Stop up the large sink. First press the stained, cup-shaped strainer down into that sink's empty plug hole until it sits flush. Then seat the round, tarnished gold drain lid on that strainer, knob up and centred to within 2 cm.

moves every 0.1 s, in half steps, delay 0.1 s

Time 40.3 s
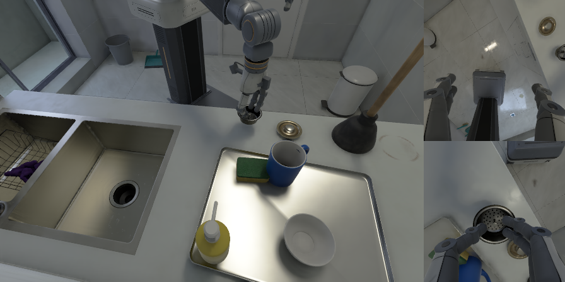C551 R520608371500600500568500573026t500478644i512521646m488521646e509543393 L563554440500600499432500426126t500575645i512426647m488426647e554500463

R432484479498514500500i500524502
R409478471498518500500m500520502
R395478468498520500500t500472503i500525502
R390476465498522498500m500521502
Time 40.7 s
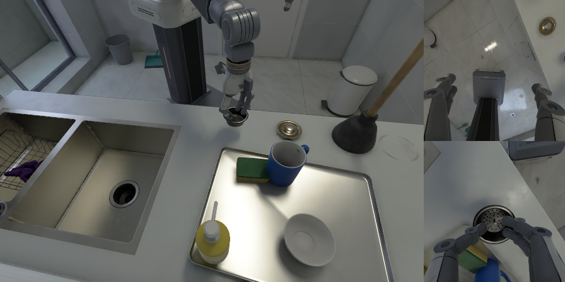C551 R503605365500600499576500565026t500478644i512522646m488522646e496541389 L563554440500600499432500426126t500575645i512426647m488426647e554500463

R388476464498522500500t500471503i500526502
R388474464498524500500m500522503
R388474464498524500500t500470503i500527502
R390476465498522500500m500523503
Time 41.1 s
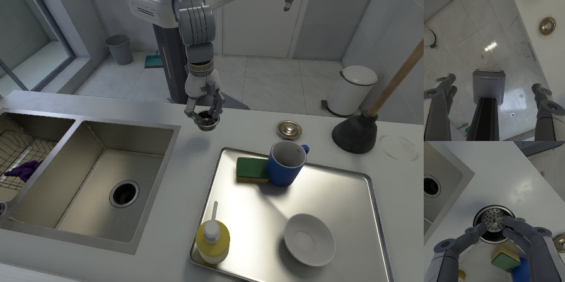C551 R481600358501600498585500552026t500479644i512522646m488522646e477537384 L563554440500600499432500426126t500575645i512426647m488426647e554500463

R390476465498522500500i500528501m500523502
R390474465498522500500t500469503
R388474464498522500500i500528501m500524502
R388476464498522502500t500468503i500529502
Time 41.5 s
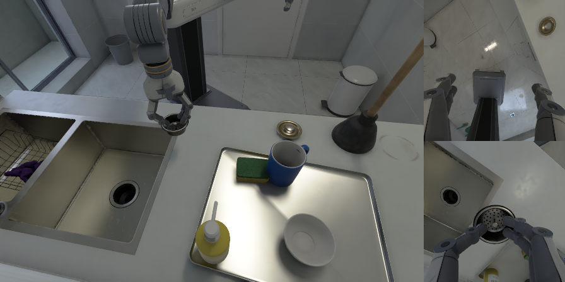C551 R459596350502600497592500539026t500479644i512522646m488522646e458533377 L563554440500600499432500426126t500575645i512426647m488426647e554500463

R390476465496524501500i500529502m500525502
R390474465496524499500t500467503
R390474465498522500500i500530502
R390474465498522500500t500466503m500526502
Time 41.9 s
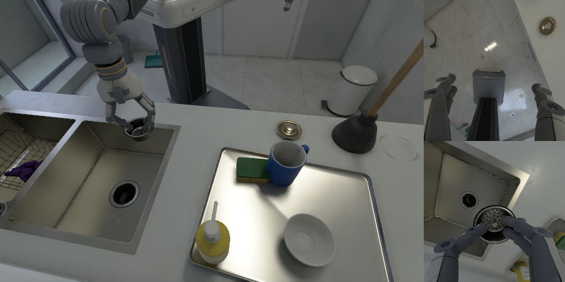C551 R437592343501600495597500523026t500479644i512522646m488522646e440530371 L563554440500600499432500426126t500575645i512426647m488426647e554500463

R390476465498522500500i500531502
R390474465498522500500t500465503m500527502
R401484468498520500500
R421500475498516502500i500532502
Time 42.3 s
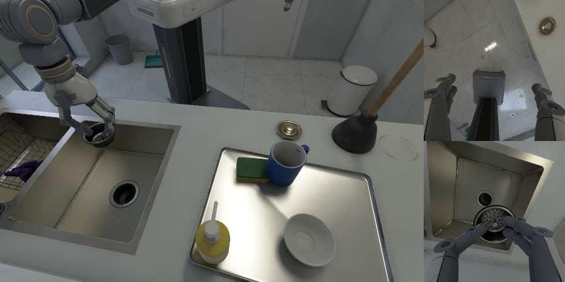C551 R415588336501600494600499509027t500479644i512522646m488522646e421526364 L563554440500600499432500426126t500575645i512426647m488426647e554500463

R448516485498510502500m500528502
R471520492t500464502i500533502
R488514498m500529502
R496508501t500463502
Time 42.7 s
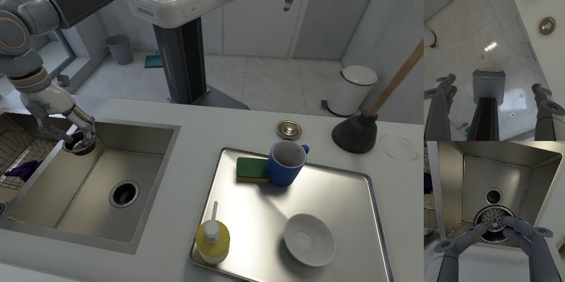C551 R408592333500600493600500504027t500479644i512522646m488522646e415530361 L563554440500600499432500426126t500575645i512426647m488426647e554500463

R500502502i500534502m500529501
R500500502m500530501
Rt500462502
Ri500534501
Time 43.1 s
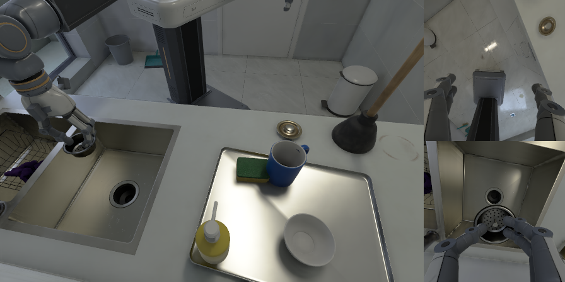C551 R407593333500600493600500504027t500479644i512523646m488523646e415531361 L563554440500600500432500426126t500575645i512426647m488426647e554500463

Ri500535501
Rm500531501
hold
Rt500461502m500531502
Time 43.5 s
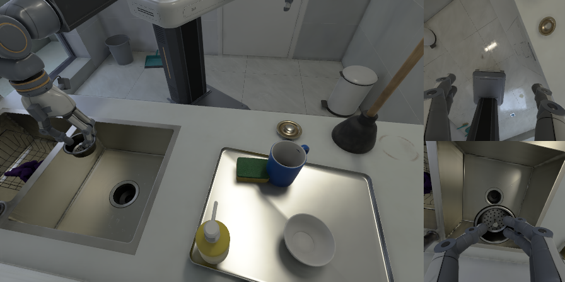C551 R407593333500600493600500504027t500479644i512523646m488523646e415531361 L563554440500600500432500426126t500575645i512426647m488426647e554500463

Ri500536501
R502496502m500532502
hold
hold
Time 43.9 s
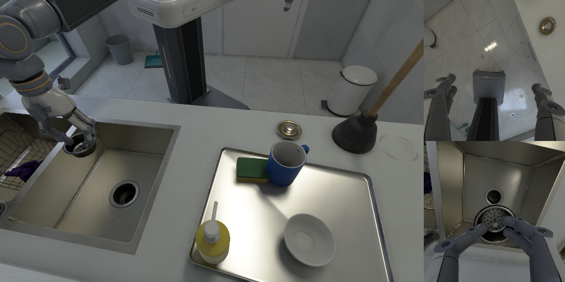C551 R408593333500600493600500504027t500479643i512523646m488523646e415531361 L563554440500600500432500426126t500575645i512426647m488426647e554500463

Ri500537501
Rm500533502
hold
Rt500460502i500537501
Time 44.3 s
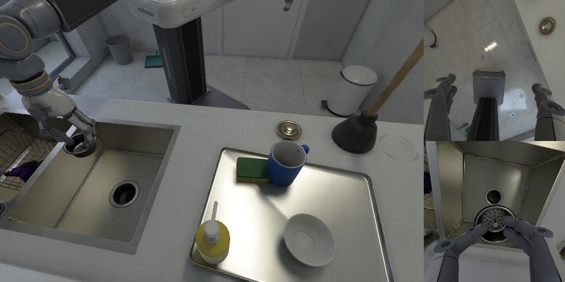C551 R408593333500600493600500504027t500480643i512523647m488523646e415531361 L563554440500600500432500426126t500575645i512426647m488426647e554500463

R502500502i500537501 L502502502
R502510502e500514500 L502512502e500514500
R502522502e500526500 L499522504e500526500
R500532502i500537500m500533501e498536500 L499532504e500536502
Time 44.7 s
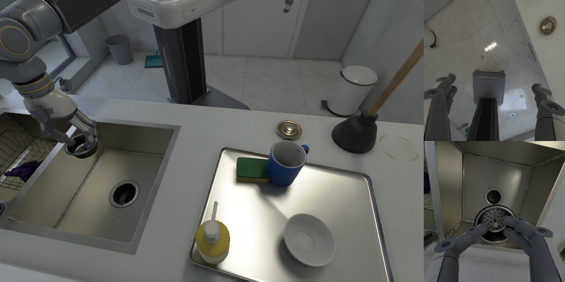C551 R408595333500600493600500504027t500480643i512524647m488524646e415533361 L563557440500600500432500426126t500575645i512426647m488426647e554503463

R500538502i500538500e498540500 L500540502e500542502
R499548504e498552500 L502550502e500552500
R502556502e500558500 L500558502e500558500
R500550502m500534501e500554500 L500552502e500554502
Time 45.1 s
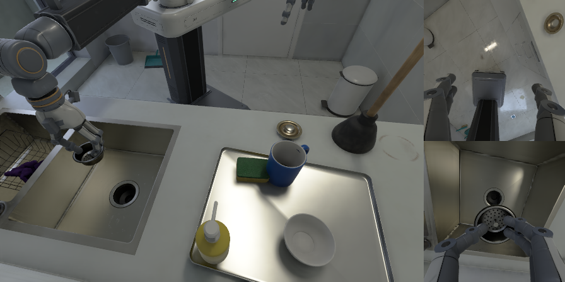C551 R408605333500600493600500504027t500480643i512524647m488524646e415543361 L563567440500600500432500426126t500575645i512426647m488426647e554513463

R500546502t500459502e500550500 L500548502e500550500
R500542502e500546500 L502544502e500548500
R502546502e500550500 L501548504e500550502
R502546502e500550500 L502548502e500550502
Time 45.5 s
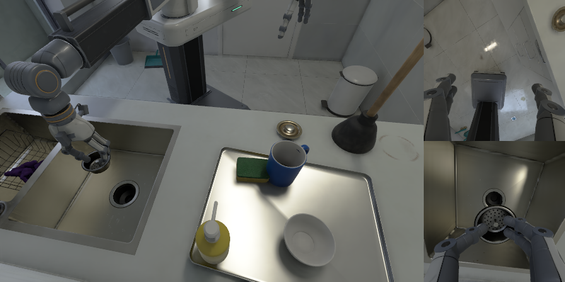C551 R408615333500600493600500504027t500480643i512524647m488524646e415553361 L563577440500600500432500426126t500575645i512426647m488426647e554523463

R500546502e500550500 L500548502e500550500
R500544502e498548500 L500546502e500548500
R500544502t500458502e498548500 L500546502e500548502
R502544502i500539500e500548500 L500546502e500548500
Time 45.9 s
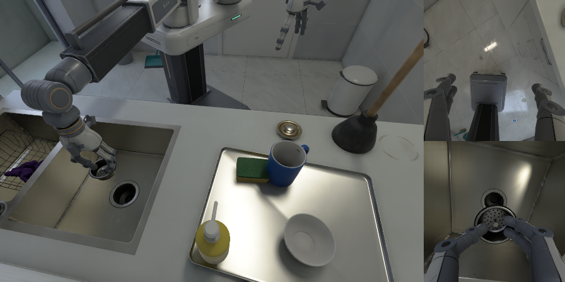C551 R408625333500600493600500504027t500480643i512524647m488524646e415563361 L563587440500600499432500426126t500575645i512426647m488426647e554533463

R500544502m500535501e500548500 L500546502e500548500
R500542502e500546500 L500544502e500546502
R500542502e498546500 L502544502e500546500
R502542502e500546500 L502544502e500546502
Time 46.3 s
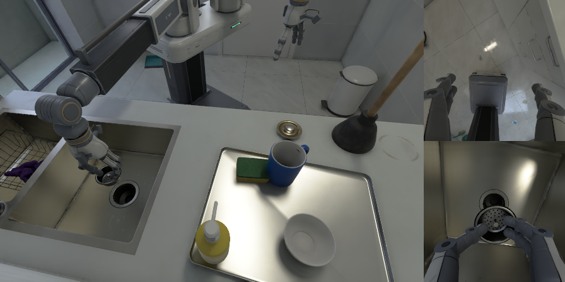C551 R408635333500600493600500504027t500480643i512524647m488524646e415573361 L563596440500600499432500426126t500575645i512426647m488426647e554542463

R502542502e500546500 L501544504e500546502
R500542502e500546498 L499544504e500546502
R500540502e498544498 L500542502e500544500
R500540502e498544498 L500540502e500542500
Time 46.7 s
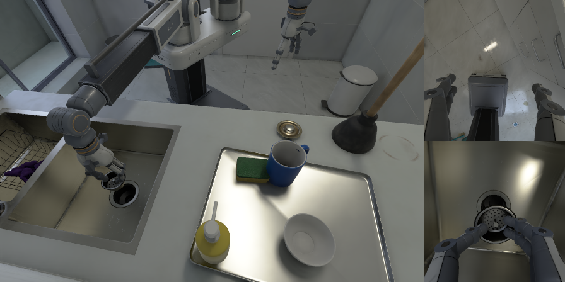C551 R408644333500600493600500504027t500480643i512524647m488524646e415582361 L563605440500600499432500426126t500575645i512426647m488426647e554551463

R500538502e500542498 L500540502e500542500
R500534500m500536501e500538498 L500534502e500538500
R500524502e500530498 L502526502e500532500
R502514502i500540499 L502516502
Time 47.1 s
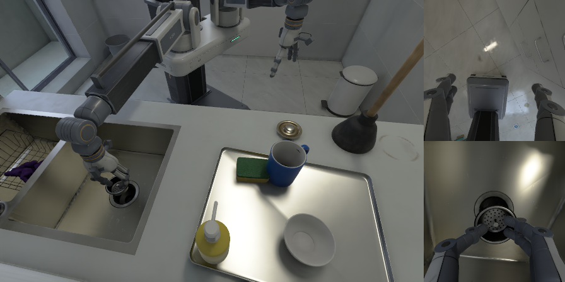C551 R408652333500600493600500504027t500480643i512524647m488524647e415590361 L563613440500600499432500426126t500575645i512426647m488426647e554559463

hold
hold
L500500502
hold
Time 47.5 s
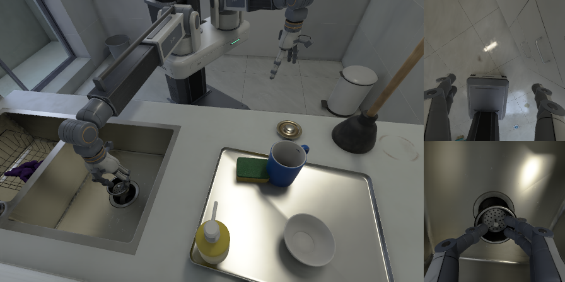C551 R408652333500600493600500504027t500480643i512524647m488524647e415590361 L563614440500600499432500426126t500575645i512426647m488426647e554560463

hold
R496522501
R494544501
R492558501500502500500
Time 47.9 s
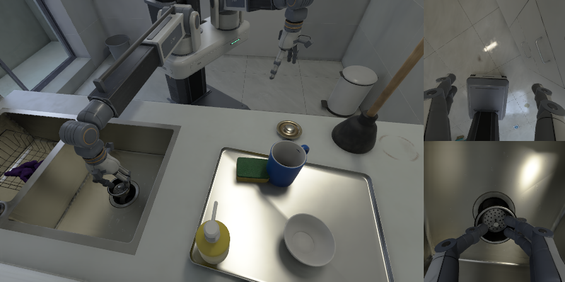C551 R407657333500600493600500504027t500480643i512524647m488524647e415594361 L563614440500600499432500426126t500575645i512426647m488426647e554560463

R496552501
R498540502
R500526502
R500512500
